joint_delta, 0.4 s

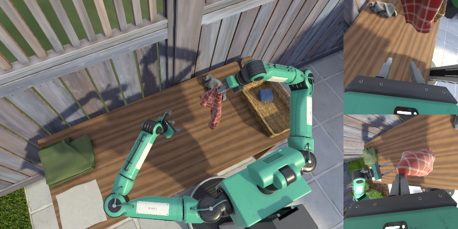R joints 108 33 -62 104 106 -89 83, 513 -40 1332, 25 49 -84, 0 -87 -50, 2. L joints 92 64 -80 116 117 -66 -28, 519 193 1111, 7 -64 -76, -98 -20 7, 46. Torso joints 636. Base. Camera 75 438 2326, 39 -19 -90, -43 -90 1

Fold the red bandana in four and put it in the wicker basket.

R500500500500500500500501 L449503562479613558377503 B500500500
